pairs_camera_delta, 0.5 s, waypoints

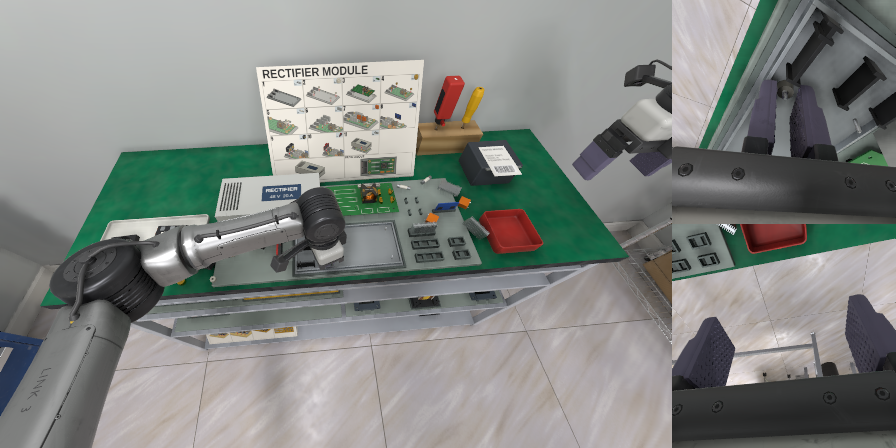R 463 -97 430, 0 55 84, 100 -7 5, 94. L -27 78 605, 0 55 84, -42 -76 50, 15. Camera 588, 0 -55 -84

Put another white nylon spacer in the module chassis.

L: position x=-17 y=-20 z=-37 rotation rx=+0.0 ry=+1.5 rz=+2.3 grip=+12
